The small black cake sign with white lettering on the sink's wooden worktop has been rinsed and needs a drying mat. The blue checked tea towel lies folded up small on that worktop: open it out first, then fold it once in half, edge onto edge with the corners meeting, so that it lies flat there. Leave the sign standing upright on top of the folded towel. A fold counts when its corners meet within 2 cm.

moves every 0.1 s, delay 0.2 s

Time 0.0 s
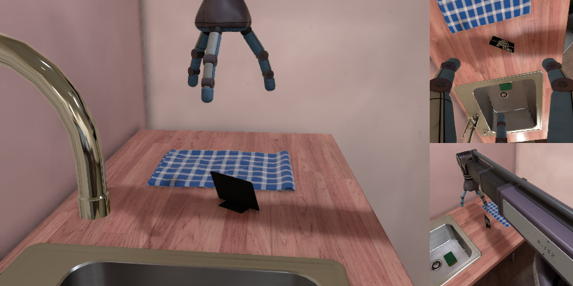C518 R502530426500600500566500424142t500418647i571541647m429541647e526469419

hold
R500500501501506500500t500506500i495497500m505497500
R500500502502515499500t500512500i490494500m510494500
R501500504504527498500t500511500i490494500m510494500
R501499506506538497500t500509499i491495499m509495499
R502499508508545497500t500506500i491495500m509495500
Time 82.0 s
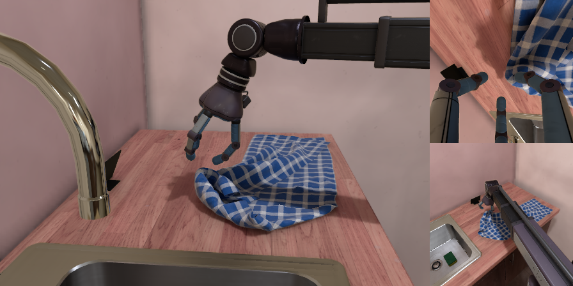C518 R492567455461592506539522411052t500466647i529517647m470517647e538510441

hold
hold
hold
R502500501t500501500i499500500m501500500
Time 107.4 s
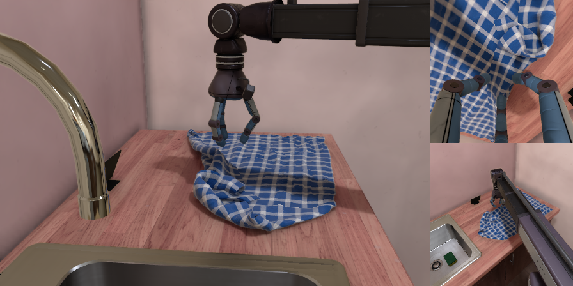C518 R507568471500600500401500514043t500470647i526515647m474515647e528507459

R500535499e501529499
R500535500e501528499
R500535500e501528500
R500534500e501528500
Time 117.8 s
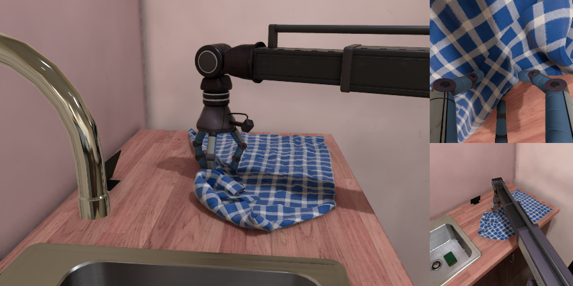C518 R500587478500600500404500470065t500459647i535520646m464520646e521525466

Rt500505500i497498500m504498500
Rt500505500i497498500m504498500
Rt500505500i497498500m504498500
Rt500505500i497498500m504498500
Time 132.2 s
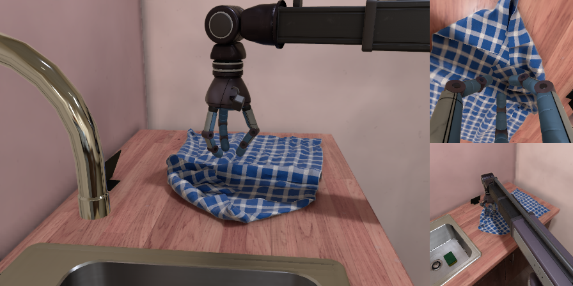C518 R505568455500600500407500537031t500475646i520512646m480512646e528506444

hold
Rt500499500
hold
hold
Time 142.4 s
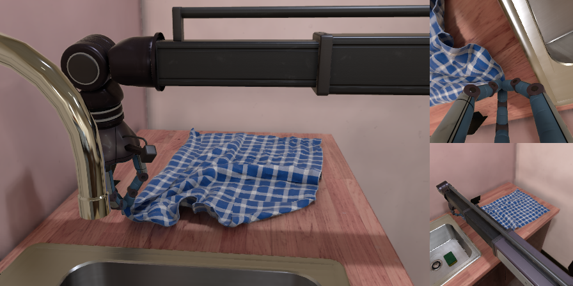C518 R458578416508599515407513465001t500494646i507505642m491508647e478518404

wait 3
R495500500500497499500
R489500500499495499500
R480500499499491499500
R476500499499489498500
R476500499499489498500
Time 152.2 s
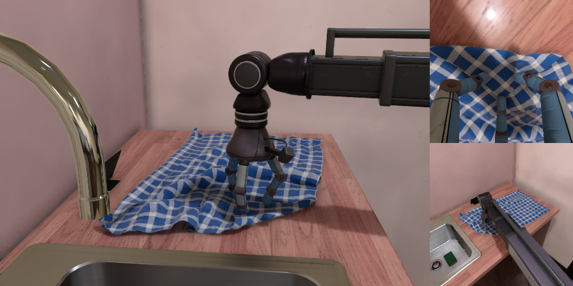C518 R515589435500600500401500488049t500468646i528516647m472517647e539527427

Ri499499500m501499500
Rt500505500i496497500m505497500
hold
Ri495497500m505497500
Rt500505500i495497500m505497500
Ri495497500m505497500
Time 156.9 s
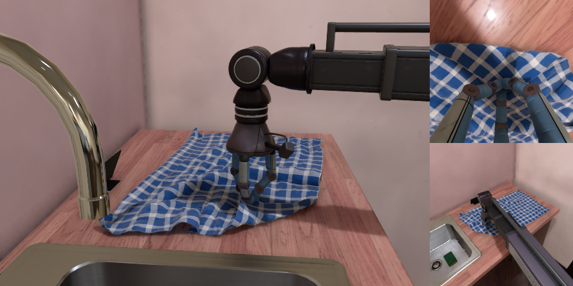C518 R515583435500600500401500488000t500494645i508502646m492504647e539522427

hold
hold
R500500499504500501500
R500499498509500501500
R501497496516500501500
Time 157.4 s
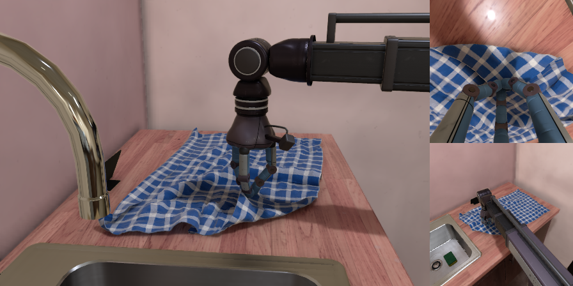C518 R515582435500600501401500488000t500494645i508502646m492504647e539520426

R502494495520500501500
R504491494523500501500
R506488492524500501500
R508485488524500500500
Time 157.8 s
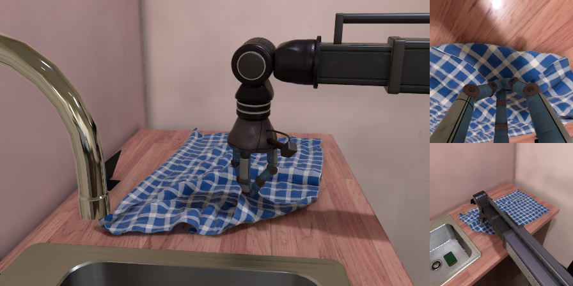C518 R515581434499598518401502488000t500494645i508502646m492504647e540520415

R511482484524500499500
R517481478521501498500
R524483472517501496500
R529488468511502495500
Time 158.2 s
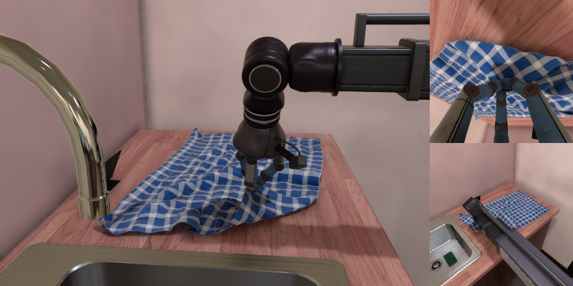C518 R518575431500589545401506489000t500494645i508502646m493504647e544520398

R532493466506502495500
R534498466501501496500
R534502466498501497500
R534507467493501498500
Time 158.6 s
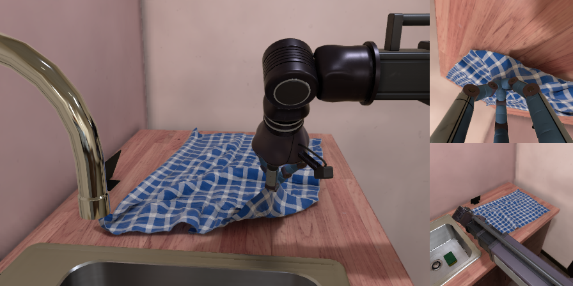C518 R530571419506583556401512492000t500494645i508502646m493504647e551520384

R533511469489501500500
R528513474487500501500
R522512481487500502500
R513508488
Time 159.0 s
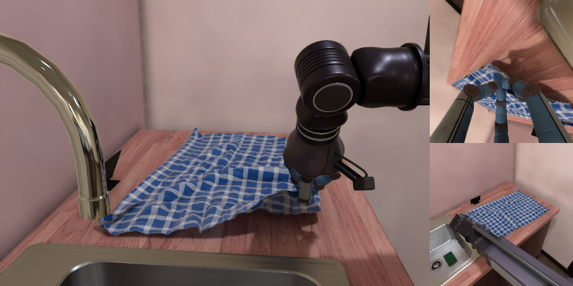C518 R540574409507587549401513491000t500494645i508502646m493504647e562520380

R506504495495500501500
hold
hold
R500500500
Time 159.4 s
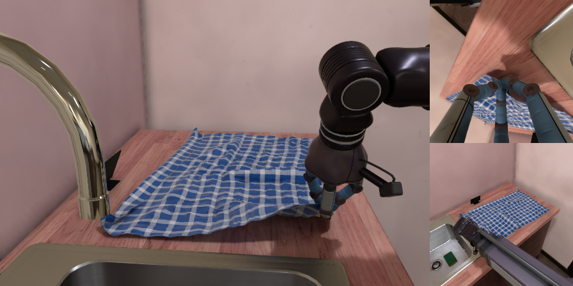C518 R544577405505591541401510490000t500494645i508502646m493504647e566520380

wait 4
R500502500
R500509500e500509500
R500517500e500517500
R500523500e500523500
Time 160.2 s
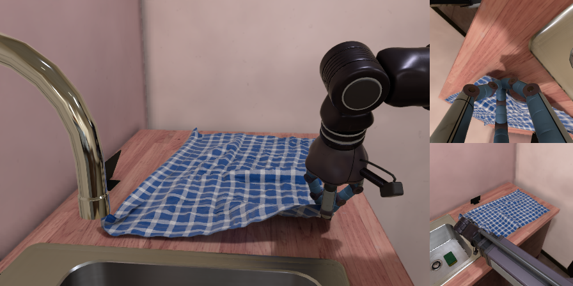C518 R544577405505591540401510490000t500494645i508502646m493504647e566521381

R500523500e500523500
R500516500e500516500
hold
hold
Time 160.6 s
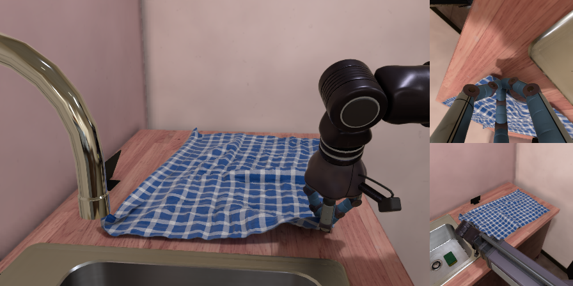C518 R544584405505591540401510490000t500494645i508502646m493504647e566528381

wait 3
Rt500500499i494499497m506497496
Rt500488501i507506500m494504499
Rt500481501i518513501m482511500
Rt500478501i520514501m479512500
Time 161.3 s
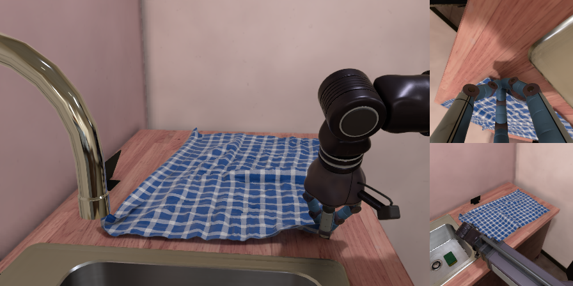C518 R544585405505591540401510490002t500491646i509503646m492504646e566529381

Rt500483501m483510501
Rt500490500i508505500m492505500
hold
hold
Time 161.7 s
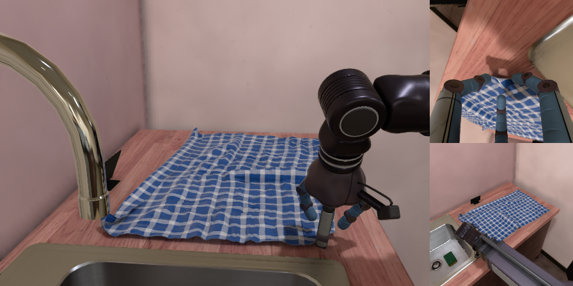C518 R544585405505591540401510490047t500469647i528516647m472516647e566529381

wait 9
R500499500
R500494500e500494500
R500486500e500486500
R500476500e499479499
R500468500e499474497
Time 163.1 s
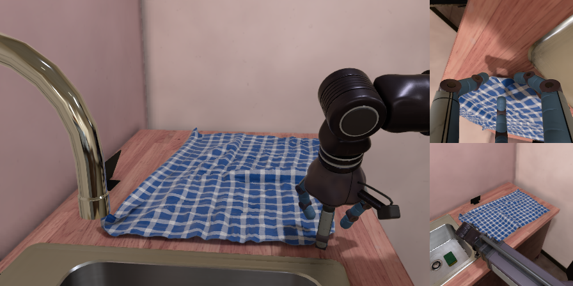C518 R544583405505591540401510490049t500467647i529516646m472516646e566527381

R500465500e499472496
R500466500e499472498
R500466500e499472499
R500467500e499472499
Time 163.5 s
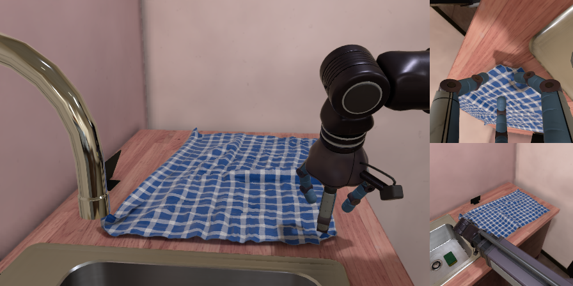C518 R544575405505591542401510490049t500467647i529516646m472516646e566518380

R500471500e500472501
R500478500e500477503
R500488500
hold
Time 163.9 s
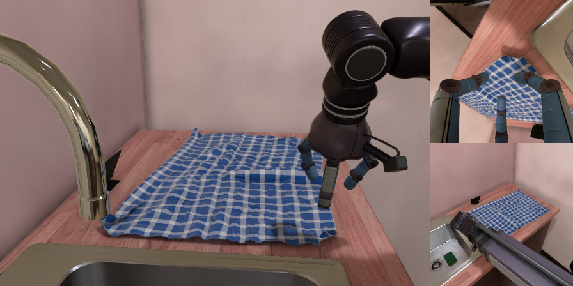C518 R544564405505591541401510490049t500467647i529516646m472516646e566508380

hold
hold
R497504505496500500500t500505500i496498500m504497500
R494507509491500501500t500510500i491495500m509495500
R491510516485500501500t500512500i490494500m510494500
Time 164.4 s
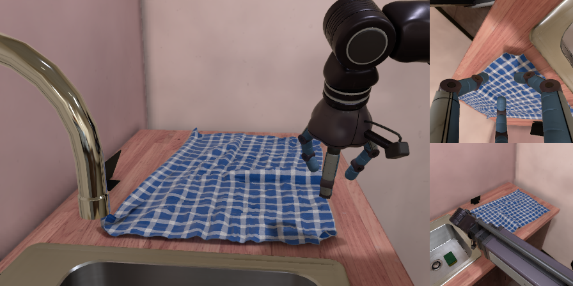C518 R544563405505592540401510490048t500468647i528516646m472516646e566507381

R489511520481500502500t500512500i490494500m510494500
R487510523479500503500t500510500i490494500m510494500
R486508524479500503500t500507497i491495496m509495496
R488505521481500502500t500501500i499499500m501499500
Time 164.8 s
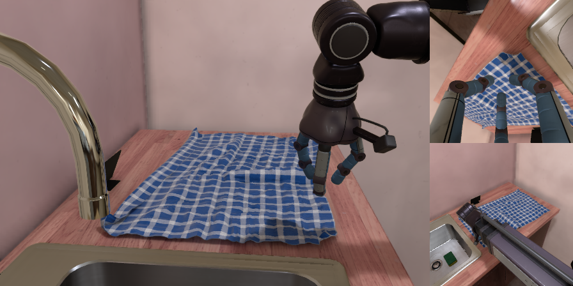C518 R541566409504597524401506489024t500481647i518510647m482510647e563507395

R490503516485500502500t500501499i498499499m502499499
R494501510490500501500t500510496i488493494m512493494
Rt500500501i500500501m500500501
Rt500502499i496498498m504498498
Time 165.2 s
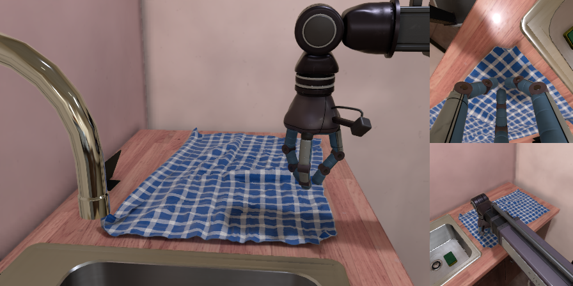C518 R537568416500600501401501488009t500487645i511506645m490506645e561507409

Rt500508496i489494493m511494493
Rt500501500i499500500m501500500
Rt500504498i494497497m506497497
R500502500t500497502i502502502m498502502
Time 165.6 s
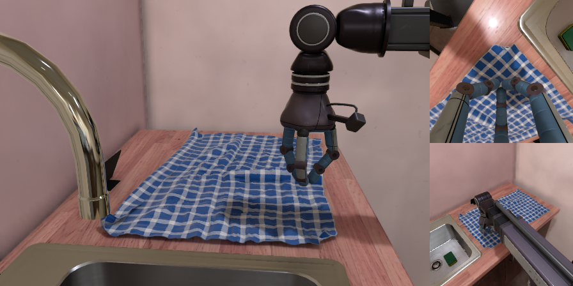C518 R537568416500600500401500488000t500491643i506503642m494503642e561507410

R500509500t500496502i505503503m495503503e501509499
R500518500e501518499
R500526500e501524499
R500530500t500499501e501528499
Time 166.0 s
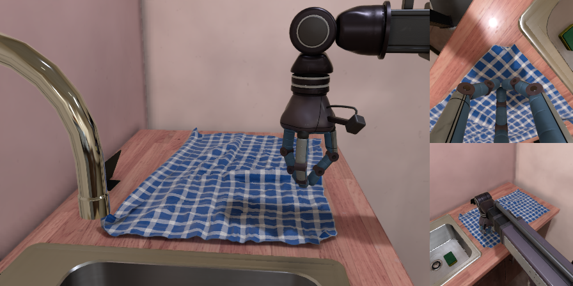C518 R537571416500600500401500488008t500487646i510506645m490506646e561509410

R500529500e501528499
R500524500e501524499
hold
hold
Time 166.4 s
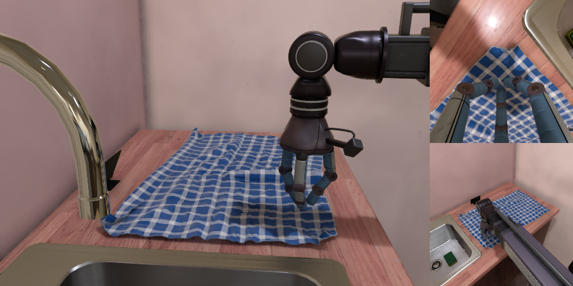C518 R537580416500600500401500488010t500486647i512506646m489506646e561519410

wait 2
R500502500
R500509500e501509500
R500516500e501516500
R500521500e501521499
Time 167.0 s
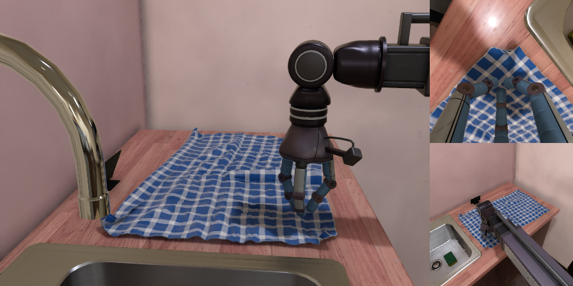C518 R537582416500600500401500488010t500486647i512506646m489506646e561521410

R500518500e501518499
hold
hold
hold
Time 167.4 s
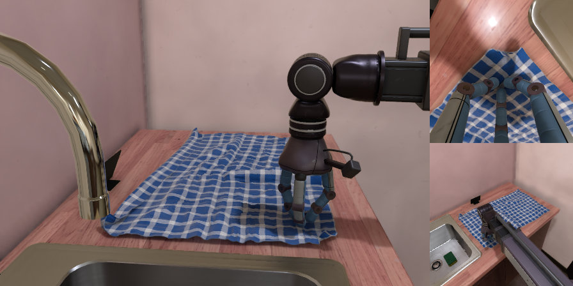C518 R537588416500600500401500488010t500486647i512506646m489506646e561527410

R503500495
R507500490
R513500483
R516500478
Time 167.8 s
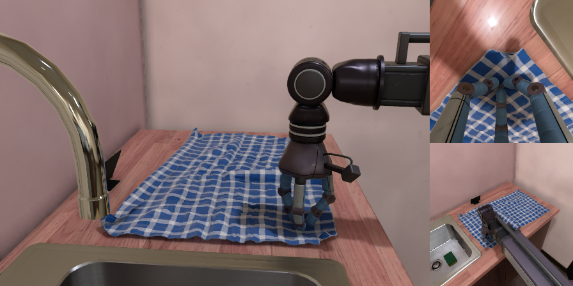C518 R537589416500600500401500488010t500486647i512506646m489506646e562527409

R518500475
R519500474
R519500475
R519500475
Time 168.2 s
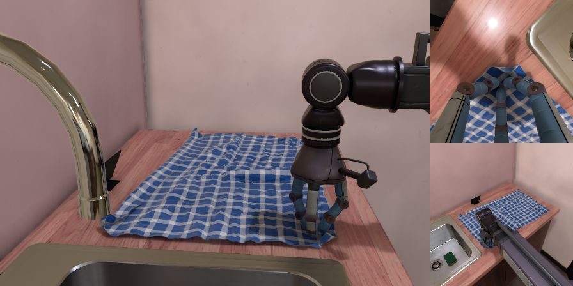C518 R542589408500600500401500488010t500486647i512506646m489506646e567527402

R516500478
R513500482
hold
R503500495
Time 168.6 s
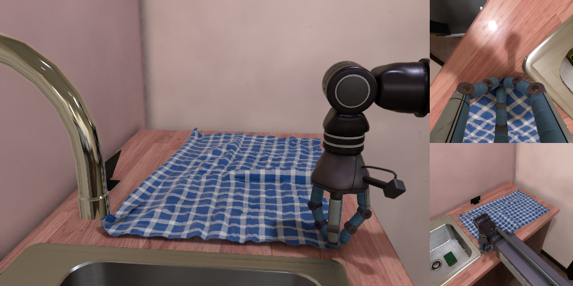C518 R548589400500600500401500488010t500486647i512506646m489506646e573527396

hold
hold
hold
hold
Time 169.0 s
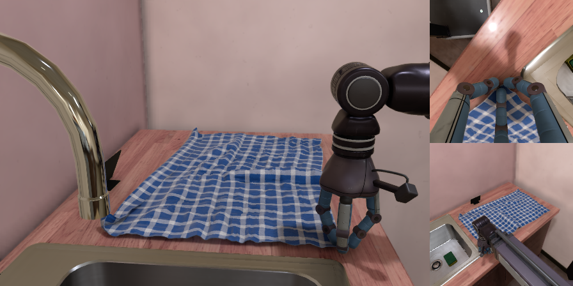C518 R550589398500600500401500488010t500486647i512506646m489506646e574527395

R500495500e502495500
R500487500e502487500
R500477500e502479500
R500471500e502474500
R500469500e502472500
R500473500e502473500
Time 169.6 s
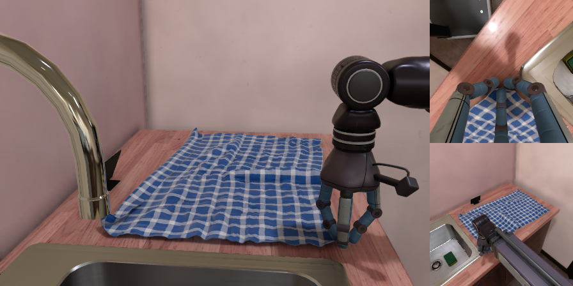C518 R550583398500600500401500488010t500486647i512506646m489506646e574521395

R500482500e502482500
hold
hold
hold
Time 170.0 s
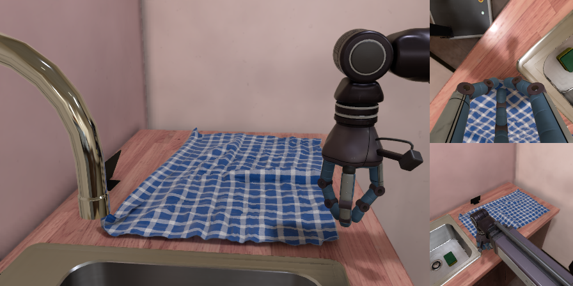C518 R550576398500600500401500488010t500486647i512506646m489506646e574514395

R501500514t500496500i504502500m496502500
R501500530500499501500t500490500i509505500m491505500
R501500551t500485500i513508500m487508500
R501500565t500483500i515509501m484509501
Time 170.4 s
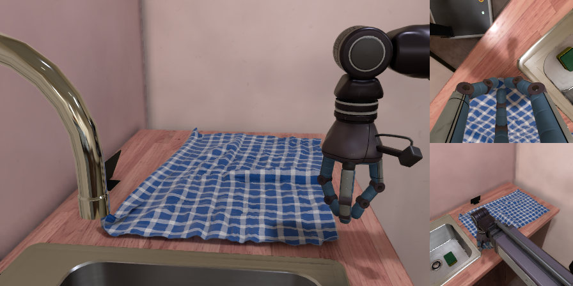C518 R550576402500600500401500488018t500483647i515508646m486508646e574514398

R501500573t500482500i516510501m483510501
R501500576t500482500i516510500m483510500
R501500577t500482500i517510500m483510500
R502500577t500482500i517510500m484510500
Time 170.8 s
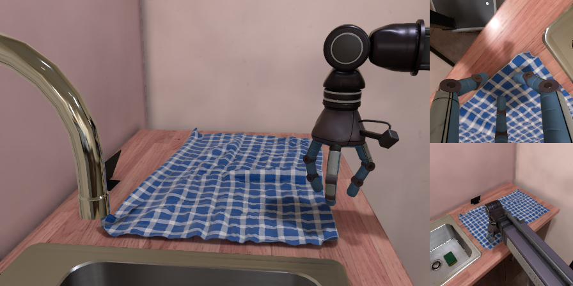C518 R550576425499600499401499487060t500461647i532519647m467519647e574514417

R502500577t500486500i514508500m487508500
R502500576
R501500576
R501500577
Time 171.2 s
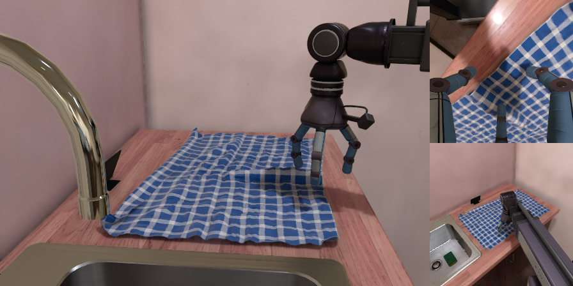C518 R551576455499600499401499487100t500442647i550529647m450529647e573514439

R502500577
R502500577
R502500577
R501500577
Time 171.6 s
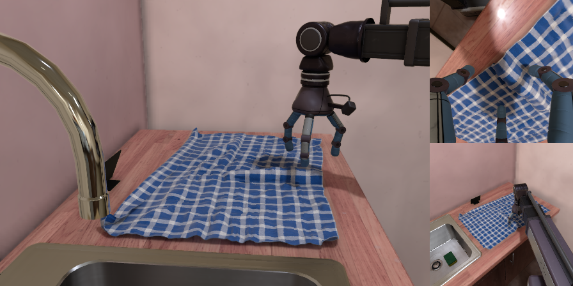C518 R552576478499600499401499487101t500442647i551530647m450530647e572514462

R502500577
R502500576
R502500576
R502500574
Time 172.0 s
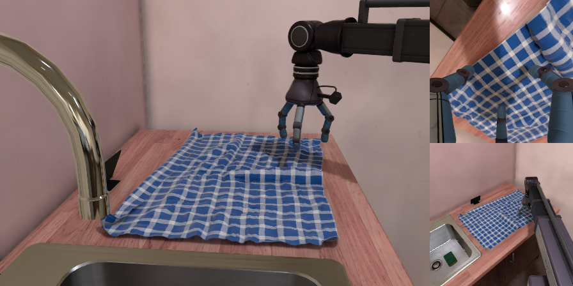C518 R553576504499600499401499487101t500442647i551530647m450530647e570514486

R501500565
R501500552
R501500532
hold
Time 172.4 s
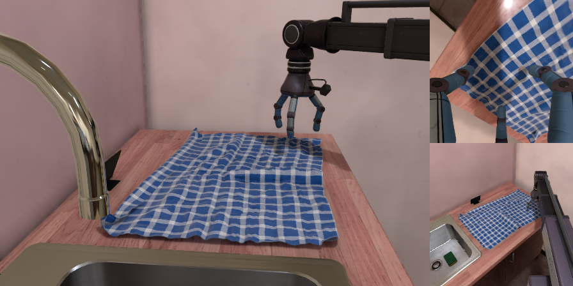C518 R554576529499600499401499487101t500442647i551530647m450530647e569514507

hold
hold
R500500500
hold
hold
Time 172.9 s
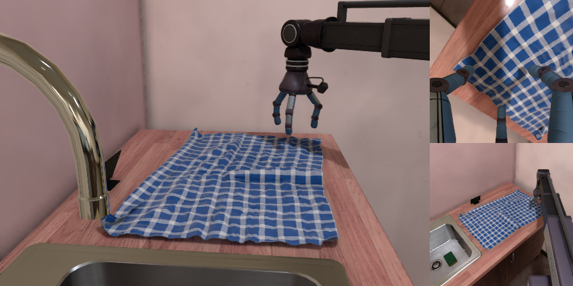C518 R554576531500600500401500487101t500442647i551530647m450530647e569514511

hold
R500505500e500505499
R500513500e500513499
R500523500e500521499
R500529500e500526499
R500531500e500528499
R500528500e500528499
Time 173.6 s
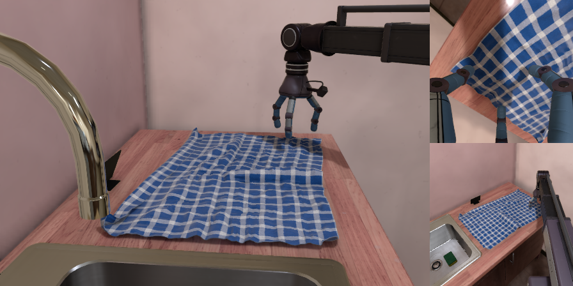C518 R554582531500600500401500487101t500442647i551530647m450530647e569520511

R500521500e500521499
hold
hold
hold
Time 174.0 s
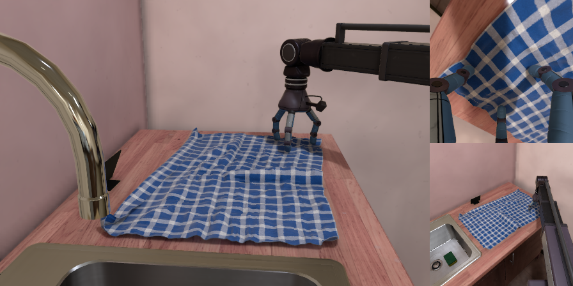C518 R554589531500600500401500487101t500442647i551530647m450530647e569528511

hold
R500500503t500498500i501500500m499500500
R501500507
R502500512500499500500i501500500m498500500
R504500516
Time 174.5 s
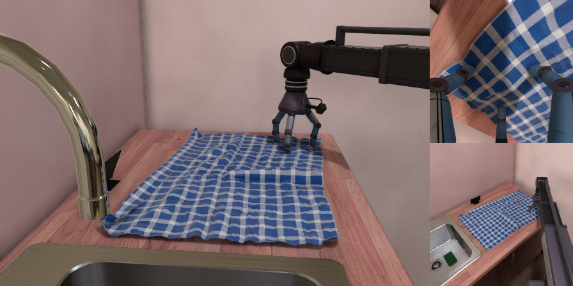C518 R554589531499600500401499487103t500440647i552530647m449530647e569528511

R504500518500499499500
R504500518500499499500m498500500
R503500516
R503500513500499500500
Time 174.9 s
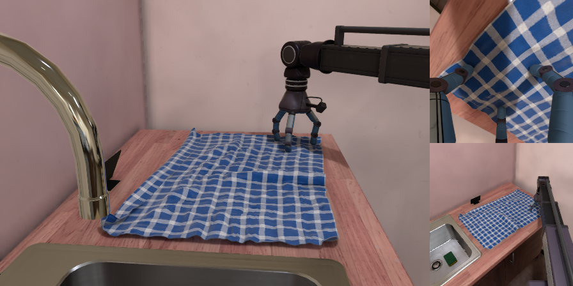C518 R556589537500600500401500486104t500440647i553530646m449530647e570528516

R502500509
hold
Rt500500499
hold
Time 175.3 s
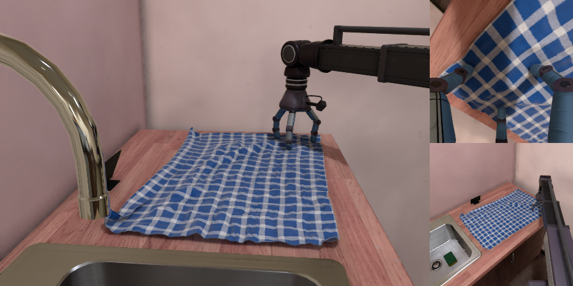C518 R556589540500600500401500485105t500440647i553530646m448530646e571528519

Ri499499500
Rm498499500
Rt500500501i498499501
R500498501
R500491501e498491501
R500482501i498499500e498482500
R500475500i500500499m501500500e499475500
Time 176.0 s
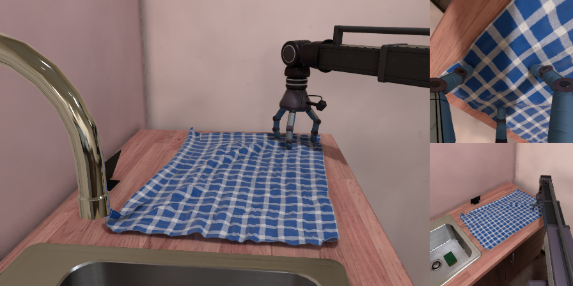C518 R557589540500600500401500485105t500440647i552530647m447530647e571527519

R500475499e499475500
R500481500i501501500m501501500e499481500
hold
R500497500
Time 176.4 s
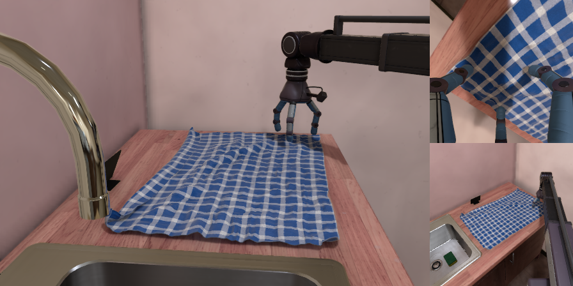C518 R557581540500600500401500485104t500440647i551529646m447530646e571519519

hold
hold
hold
R487500493500501500500t500502500i499499500m502499500
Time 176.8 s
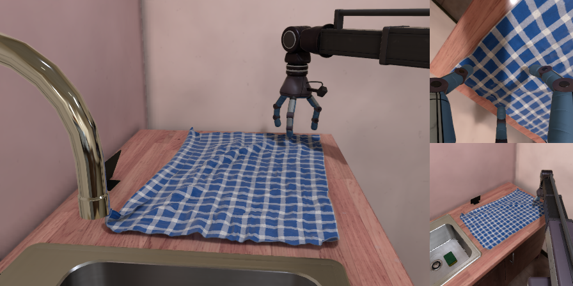C518 R557580540500600500401500485104t500440647i552530647m448530647e571519519

R472500486500503500500t500508500i494496500m507496500
R454500476500506500500t500512500i490494500m511494500
R441500469500508500500i490494500
R434500465500509500500t500506500i496498500m504497500
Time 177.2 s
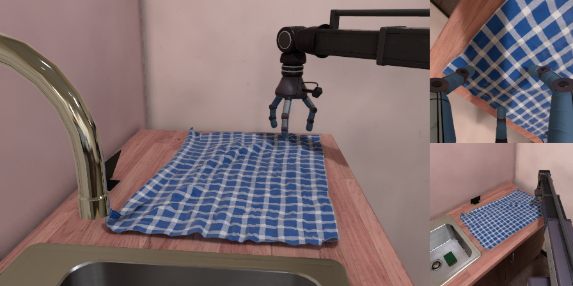C518 R546580535500600500401500489088t500449647i545526647m455526646e564519516

R431500464500510500500t500493500m501499500
R430500464500510500500t500504499i487493498m513493498
R430500464500510500500t500502500i498499500m502499500
R430500463500509500500t500509499i492495499m508496499
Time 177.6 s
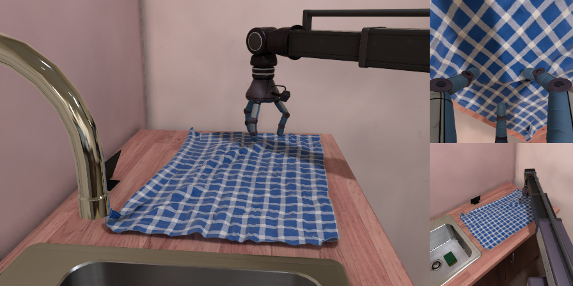C518 R526580525500600500400500499081t500448647i541524647m459523646e543519507

R432500464500509500500t500501500i505503501m495503501
R441500469500508501500i504502500
R453500475500507501500
R471500485
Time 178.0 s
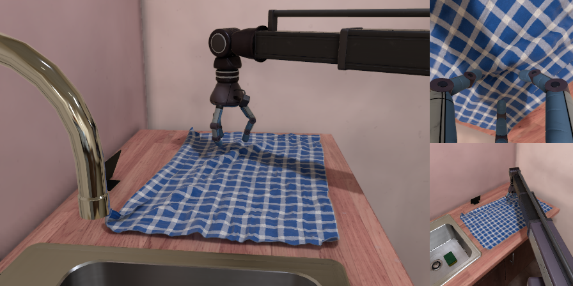C518 R502580513501600501401501510074t500454646i539522647m461522646e521519497

hold
R496500498
hold
hold
